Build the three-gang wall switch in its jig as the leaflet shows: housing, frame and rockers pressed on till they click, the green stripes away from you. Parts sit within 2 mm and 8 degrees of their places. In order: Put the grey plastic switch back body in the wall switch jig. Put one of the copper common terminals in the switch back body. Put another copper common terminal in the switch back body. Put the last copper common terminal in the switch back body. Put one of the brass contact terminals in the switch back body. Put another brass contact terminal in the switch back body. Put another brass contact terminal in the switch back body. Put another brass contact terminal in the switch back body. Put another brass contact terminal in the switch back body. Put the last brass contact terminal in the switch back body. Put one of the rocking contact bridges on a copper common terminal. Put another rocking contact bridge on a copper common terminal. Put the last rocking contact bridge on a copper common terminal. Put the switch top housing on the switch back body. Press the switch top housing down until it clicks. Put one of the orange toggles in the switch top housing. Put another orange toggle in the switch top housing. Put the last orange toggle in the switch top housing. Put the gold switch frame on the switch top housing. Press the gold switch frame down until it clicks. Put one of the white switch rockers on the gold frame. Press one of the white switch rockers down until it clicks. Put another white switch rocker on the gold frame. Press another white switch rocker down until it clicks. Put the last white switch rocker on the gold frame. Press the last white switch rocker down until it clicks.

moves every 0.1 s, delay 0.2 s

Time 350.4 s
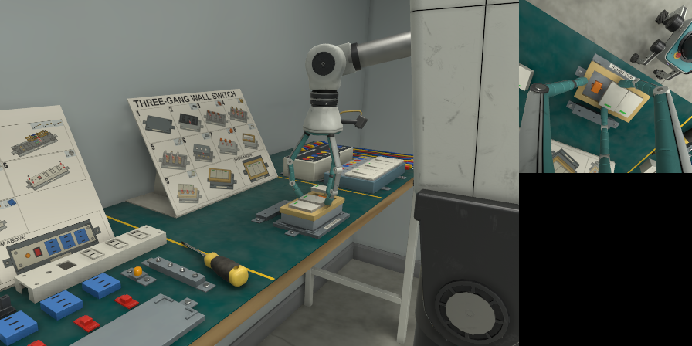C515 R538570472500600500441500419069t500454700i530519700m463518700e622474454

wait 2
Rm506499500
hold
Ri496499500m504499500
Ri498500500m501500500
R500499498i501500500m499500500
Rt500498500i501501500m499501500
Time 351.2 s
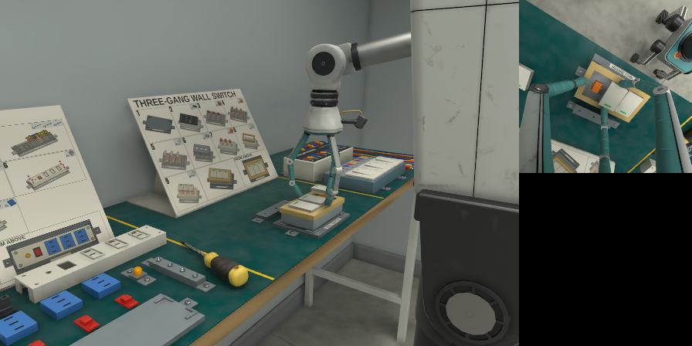C515 R538570472500600500441500419070t500454700i530519700m462518700e622474454

Rt500497500i502501500m498501500
Rt500496500i502502500m498502500
Rt500496500i504503500m496503500
Rt500499500i505503500m496503500
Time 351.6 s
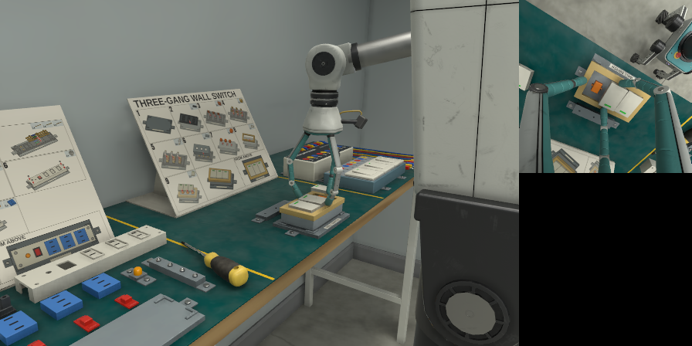C515 R538570472500600500441500419074t500451700i531519700m460519700e622474454

Rt500502500i504503500
Rt500503500i503502500m497502500
hold
hold
Ri499500500m500501500
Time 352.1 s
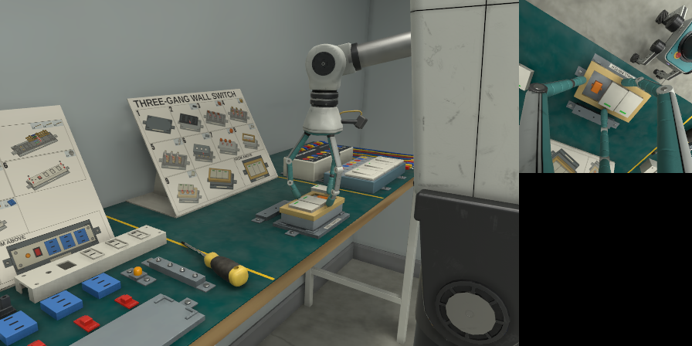C515 R538570472500600500441500419081t500452700i536522700m456522700e622474454

Ri499499500
R500498499m501500500
R500494499i499499500
R500490499m501499500
R500490498i504502500m501500500
R500493498i506503500m501501500
Ri506502500m501502500
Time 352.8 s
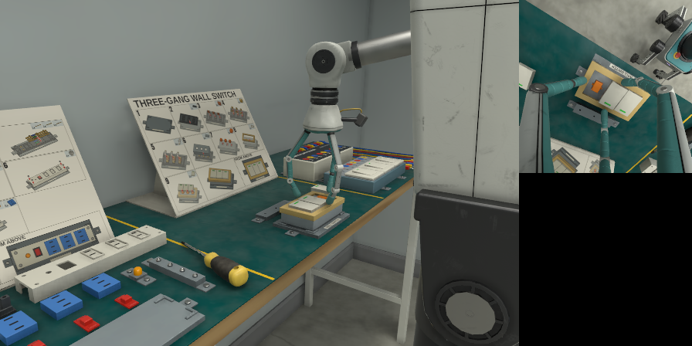C515 R538568472500600500441500419080t500452700i536522700m457522700e622473454

Rm501501500
hold
Rm501500500
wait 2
R499499498t500506500i495497500m505498500
Rt500511500i490494500m510495500
R498498497t500512500i490494500m511494500
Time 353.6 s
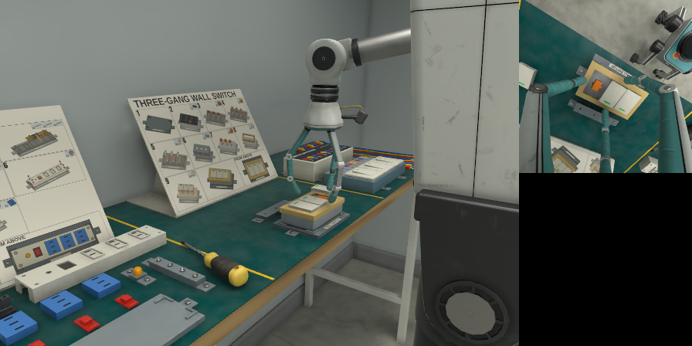C515 R538567472500600500441500419083t500452700i541524700m458524700e622473454

R497498496t500512500i489494500m511494500
R497498496t500512500i489494500m511494500
R497499496t500512500i489494500m511493500
R498499496t500513500i489494500m511493500
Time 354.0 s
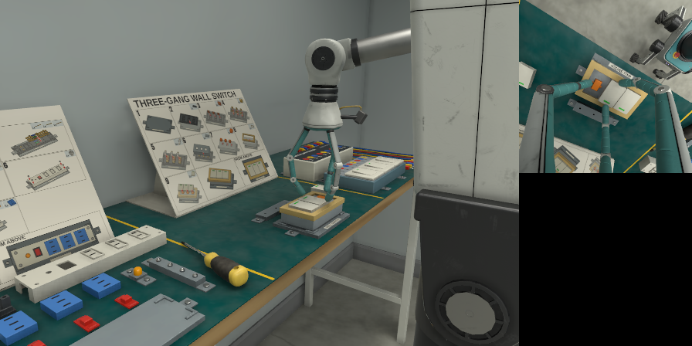C515 R537567471500600500441500419053t500467700i529517700m471517700e622473454

R498499496t500504499i496497499m504497499
R498499496t500508498i490494497m510494497
R497499496t500502500i497498500m503499500
R497498496t500504499i496498499m505498499
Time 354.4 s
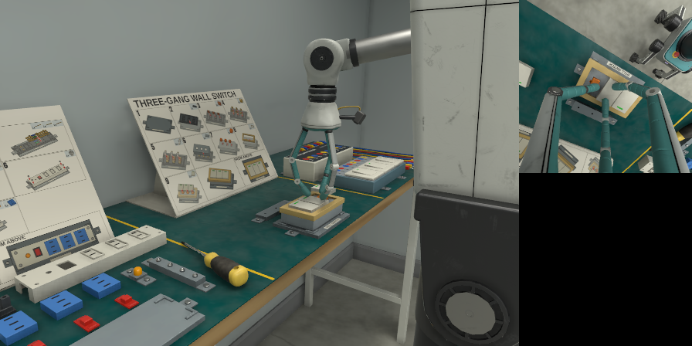C515 R536567470500600500441500419028t500480699i518510699m482510699e622474454

R497498496t500499501i502501501m498501501
R498498496
R498499496t500499501i502501501m498501501
R498499496
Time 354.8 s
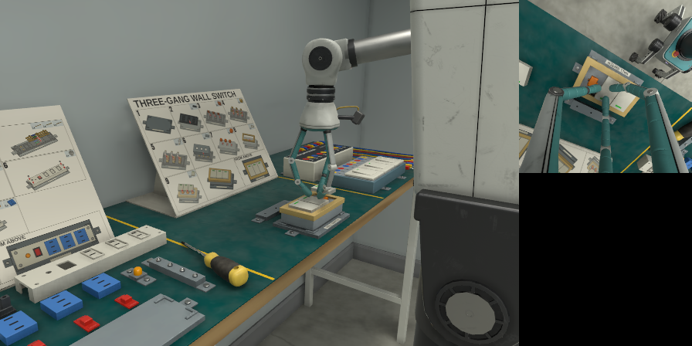C515 R535567469500600500441500419020t500483699i514508698m487508699e621475454

R497499496
R497499496
R497499496
hold
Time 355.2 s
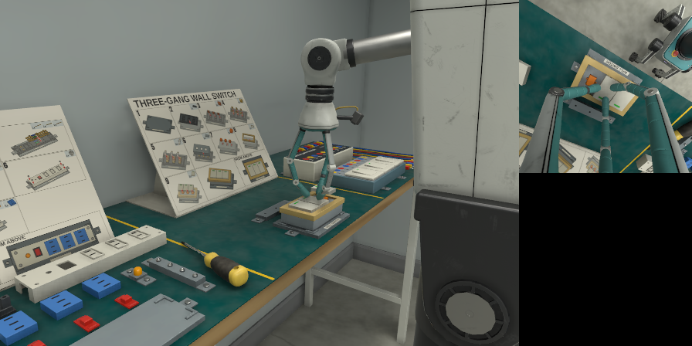C515 R535567469500600500441500419022t500483699i515509699m485509699e621476454

R498498496
R498498496
R497499496
hold
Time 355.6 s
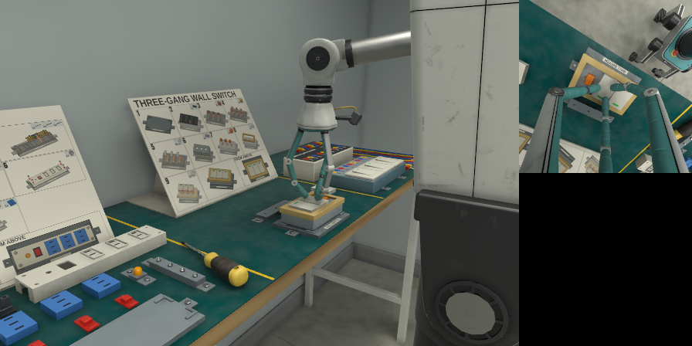C515 R534567468500600500441500419022t500483699i515509699m485509699e620477454

R499501498
R500502498
R500503498500498500500
R500503498500497500500
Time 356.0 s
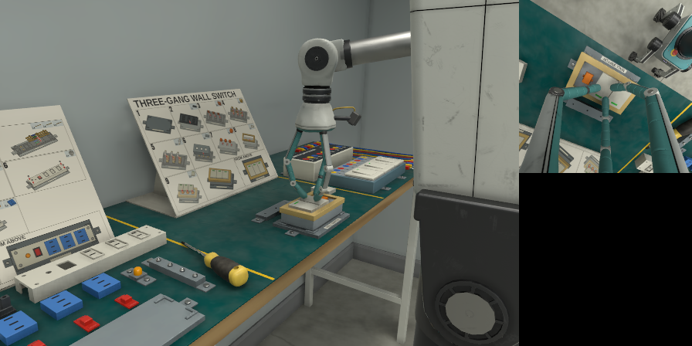C515 R533568467500600500441500419022t500483699i515509699m485509699e620477455

R500503499
R500505499
R500507499
R500509499
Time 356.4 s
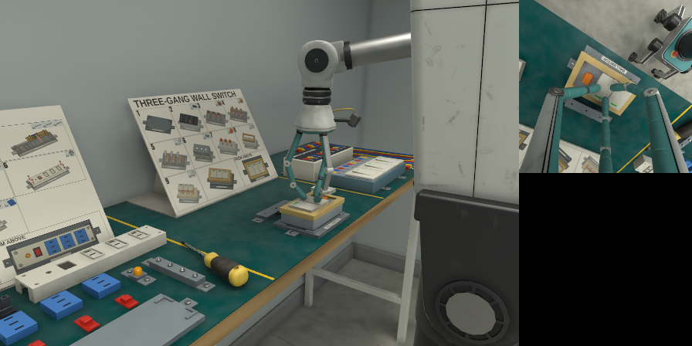C515 R533568467500600500443500418022t500483699i515509699m485509699e619478455

R500510499i500500501
R500512499500499500500t500502499i497498499m503498499
R500514499t500506498i491495497m508495497
R500516499t500510497i486492495m513492495
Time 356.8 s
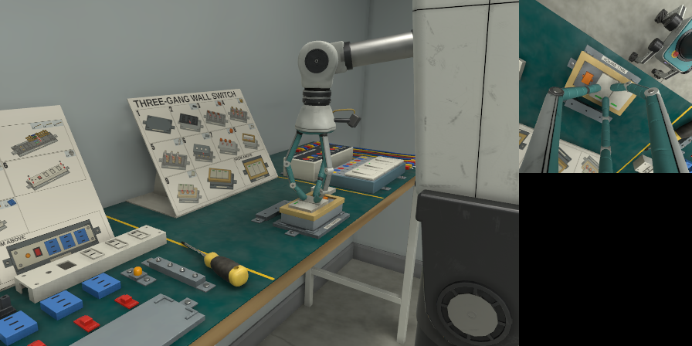C515 R533569467500600500443500418022t500483699i515509699m485509699e619478455

R500516499i488493497
R499516497m506496499
R498517495
R499500500500500500500
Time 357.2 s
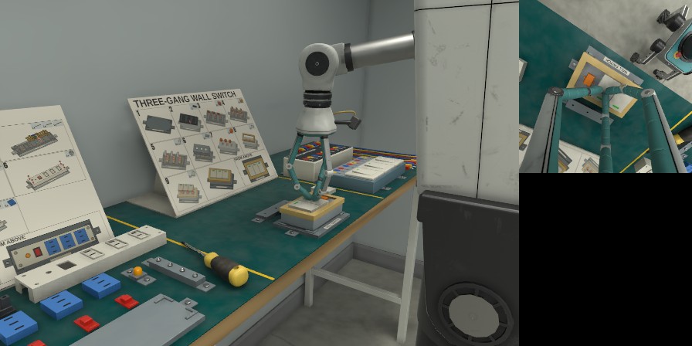C515 R534570468500600501443501418003t500488695i505503695m495503695e619478455

hold
hold
hold
Rt500502500i496499499m503498499
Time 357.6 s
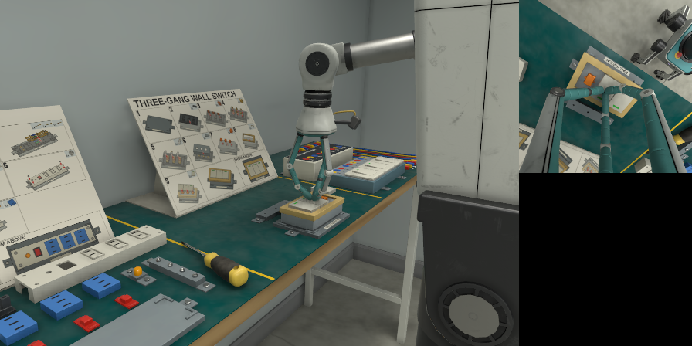C515 R534570468500600502443501418000t500492696i506502695m496503695e619478455

hold
hold
R499495499500499500500t500496501i501502500m497501500
R500487500500497500500t500480503i516511503m482510503
R502482509500492500500t500466504i531519504m468519504
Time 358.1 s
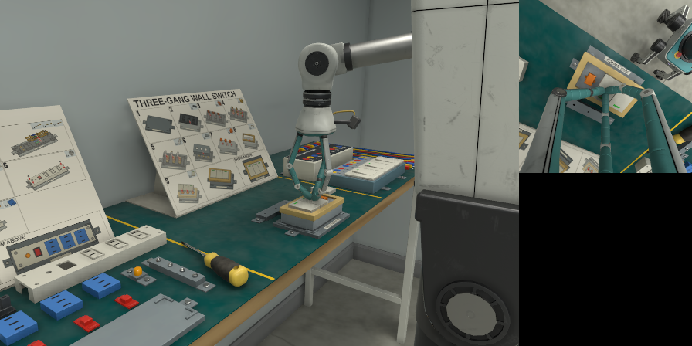C515 R534570469500600501443501418000t500492696i506502696m496502696e619478455

R505480520500485500500t500468502i531518503m469518503
R510485538500478500500
R513490554500473500500
R516495567500469499500
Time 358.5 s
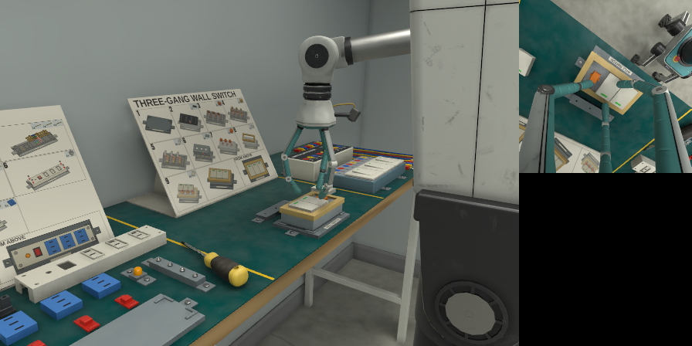C515 R534565473500600501453501412071t500457700i536521700m464521700e620475454

R517497573501466499500
R517498572501465499500
R517498569501465500500
R515499559501467500500
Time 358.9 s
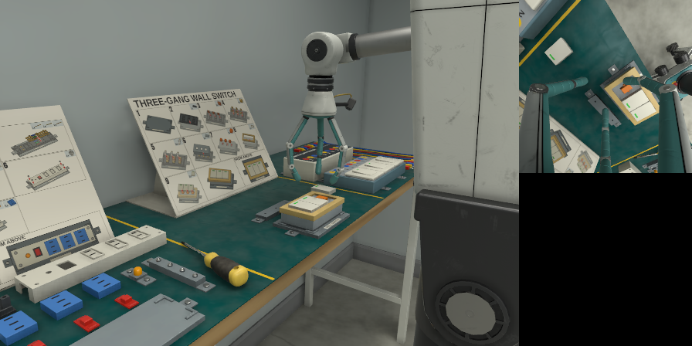C515 R539563495500600501486501401079t500454699i540523699m460523699e618477455

R512499549501471500500
R509502534501477499500
R506505521501484499500
R503505510501490499500
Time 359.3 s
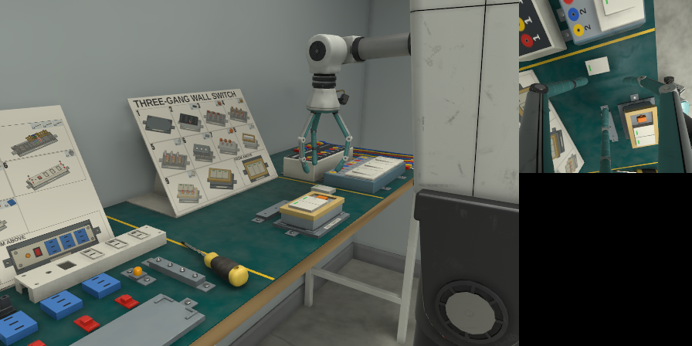C515 R544563515500600500523500403079t500454699i540523699m460523699e612482457

hold
hold
R500499499501500500500
hold
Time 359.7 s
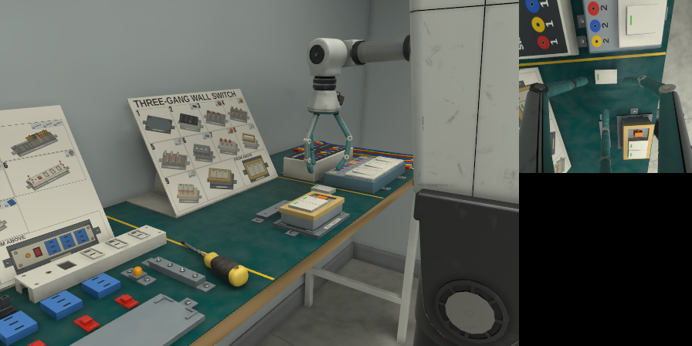C515 R545565520501600501534500406079t500454699i540523699m460523699e610483458

hold
R500498498
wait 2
R500506496
R499514494500499501500
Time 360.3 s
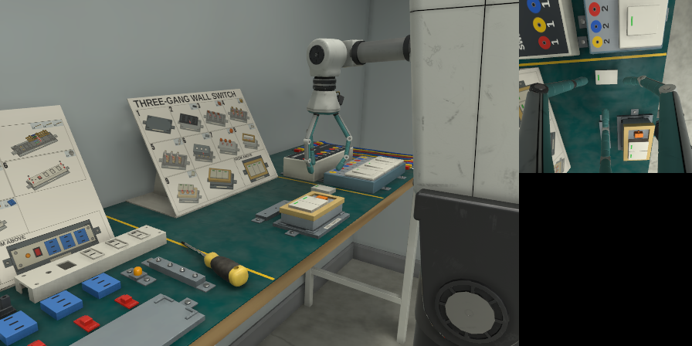C515 R545565520501600501534501406079t500454699i540523699m460523699e610483458

R499523494
R499527495499499501500
R499528497499499500500
R499526498
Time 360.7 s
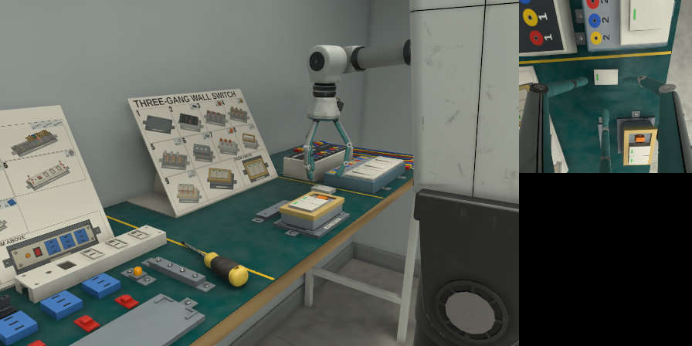C515 R545572519500600501535501406079t500454699i540523699m460523699e610485457

R500521498
R501515498
hold
hold
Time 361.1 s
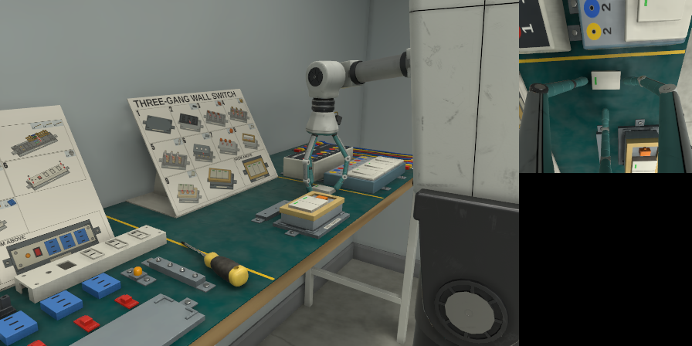C515 R545580518500600500536500407079t500454699i540523699m460523699e608489457

hold
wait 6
Rt500506500i494497500
hold
Rt500506500i494497500
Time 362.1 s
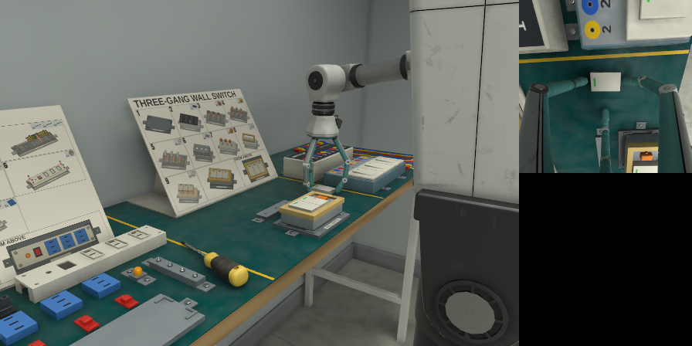C515 R545581518500600500536500407078t500455699i539523699m460523699e608489457

Rt500506500i495497500
Ri495497500
Rt500505500i496496500
Rt500505500i496494500
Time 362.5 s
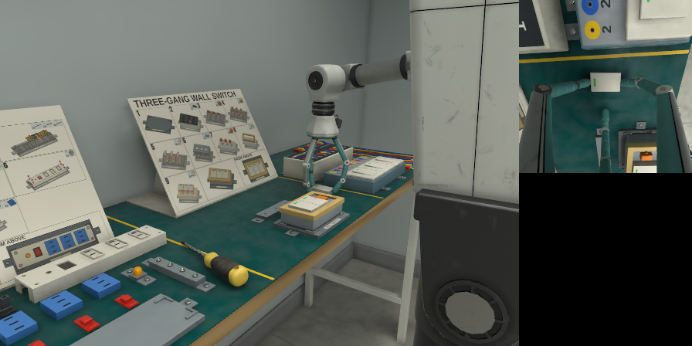C515 R545581518500600500536500407069t500462699i533521700m460523699e608489457

Ri496492499
Ri495491499
Ri495491499
hold
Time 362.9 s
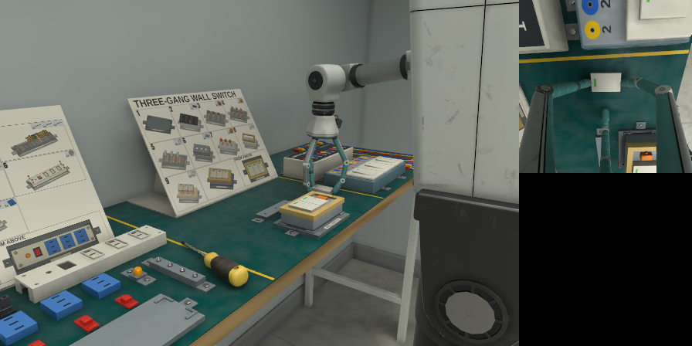C515 R545581518500600500536500407069t500462700i534520700m460523699e608489457

hold
R501487498
R501475498
R500462496
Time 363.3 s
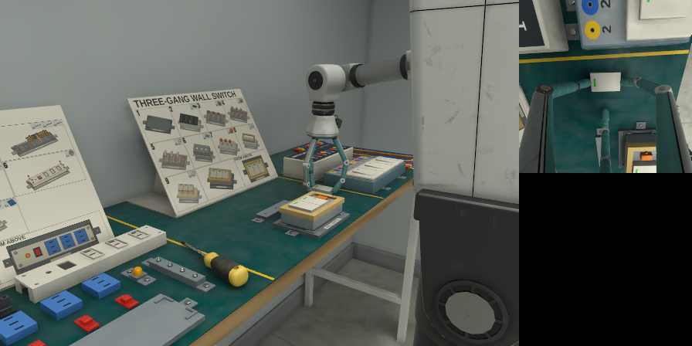C515 R545580518500600500536500407069t500462700i534519700m460523699e608489457

R499457492
R498460484
R496467476
R494478465500499500500
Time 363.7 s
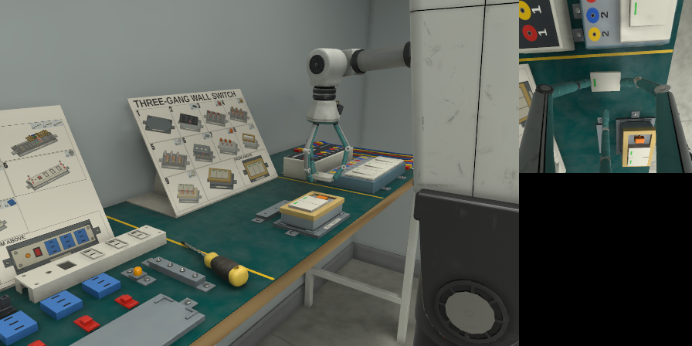C515 R545568517500600500536500407069t500462700i534519700m460523699e612483457

R493487455
R490494441500498500500
R488497430
R487498426499498500500
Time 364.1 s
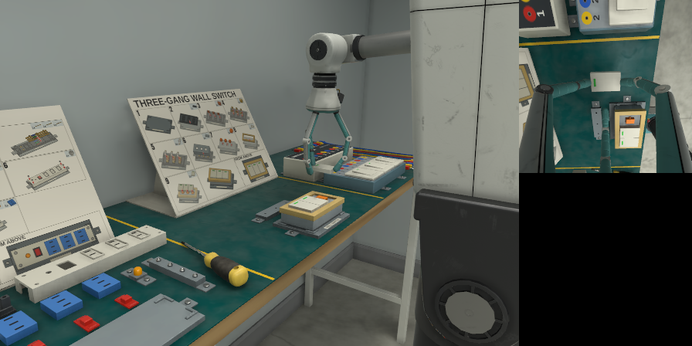C515 R542562503500600501537501407069t500462700i534519700m460523699e618477455

R488500429
R490503440
R493507453499499500500
R495511470
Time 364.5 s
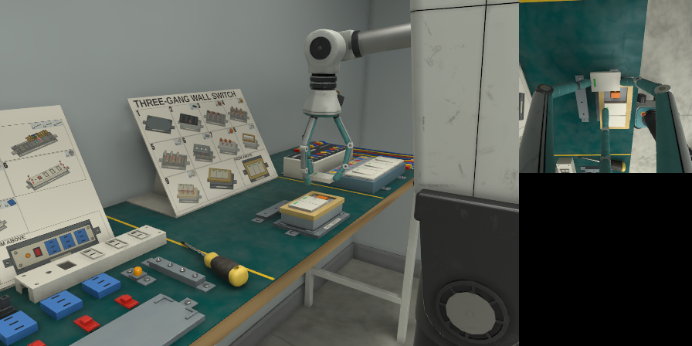C515 R538563480500600501538501408069t500462700i534519700m460523699e622473454

R497512484
R499510493499499500500
hold
hold
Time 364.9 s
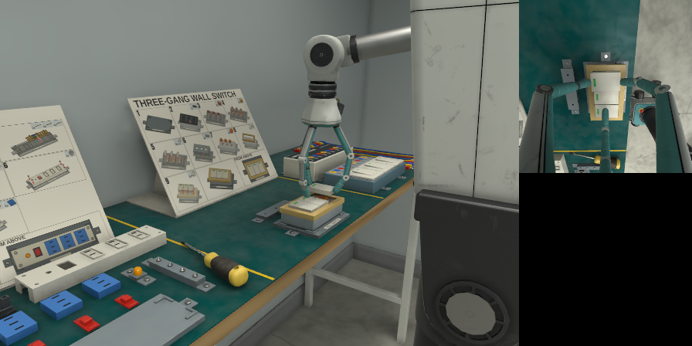C515 R537567472500600500539500408069t500462700i534519700m460523699e622474454

hold
hold
Ri492497499m493505500
Ri491498499
Rm493504500
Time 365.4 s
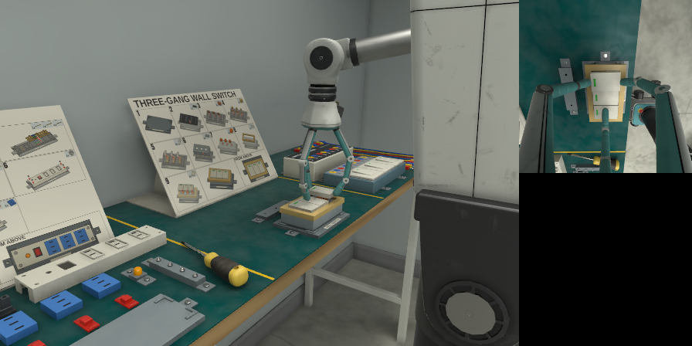C515 R537567472500600500540500408072t500462700i533520700m457525699e622474454

Ri494494499m492504500
Ri496491499m492504500
hold
Ri496491498m496503500
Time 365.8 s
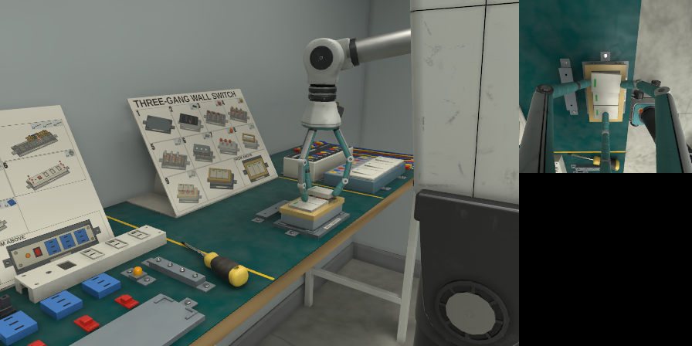C515 R537567472500600500540500408077t500462700i530521700m448530700e622474454

hold
hold
hold
hold
